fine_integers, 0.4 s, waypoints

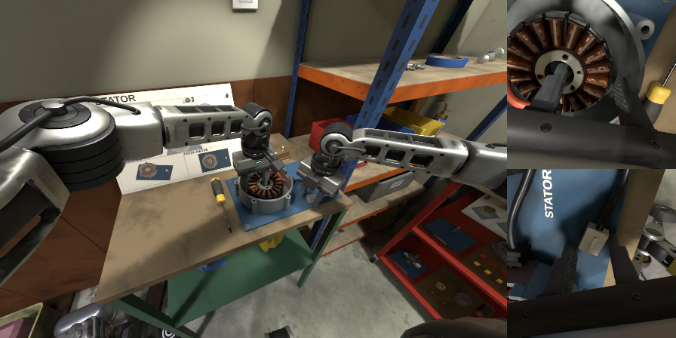R 406 -268 20, 5 5 -100, -89 -46 -7, 36. L 468 -114 53, 1 0 -100, -13 99 0, 53. Base. Head -14 40. Camera 122 -21 419, 74 -19 -65, -25 -97 0
40579,-26799,2004,-26205,15975,-213,3582,46844,-11353,5272,-2016,31297,-69,5325,0,0,0,-2497,7015

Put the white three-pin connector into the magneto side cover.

40548,-26904,3164,-26242,15923,-200,3572,46807,-11354,6354,-1963,31326,-20,5325,0,5,2,-2491,7013
